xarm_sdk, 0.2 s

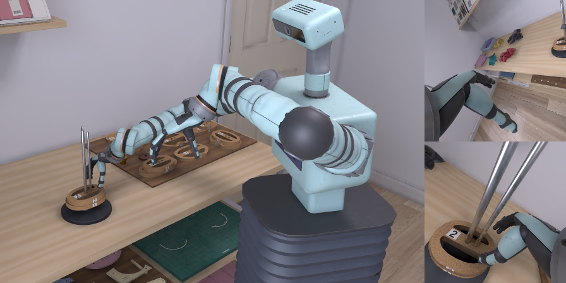R 601 -327 852, 27 13 -95, 44 -90 1, 58, tips 13 4 104, 18 74 105, 3 74 105. L 432 119 1155, 0 0 -100, -100 0 0, 81, tips 13 10 103, 18 -89 104, 3 -90 105. Base. Camera 645 1101 1668, -26 -87 -42, -96 26 6
right.set_servo_cartesian([601.3, -327.4, 851.6, 179.7, -17.4, 26.1])
right.set_gripper_position(612)
right.move_thumb(12.5, 3.7, 104.5)
right.move_index(17.8, 74.3, 105.3)
right.move_middle(3.4, 74.4, 105.1)
left.set_servo_cartesian([431.8, 119.3, 1155.1, -180.0, 0.0, -90.0])
left.set_gripper_position(850)
left.move_thumb(12.8, 10.3, 103.3)
left.move_index(17.8, -89.1, 104.2)
left.move_middle(3.4, -89.6, 105.2)
base.move(0.0, 0.0, 0.0)

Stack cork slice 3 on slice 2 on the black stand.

right.set_servo_cartesian([563.7, -345.8, 856.9, 179.8, -17.3, 26.0])
right.move_thumb(12.5, 4.1, 104.5)
right.move_index(17.7, 74.2, 105.3)
right.move_middle(3.4, 74.0, 105.1)
left.set_servo_cartesian([431.5, 118.9, 1155.3, -179.9, 0.0, -90.0])
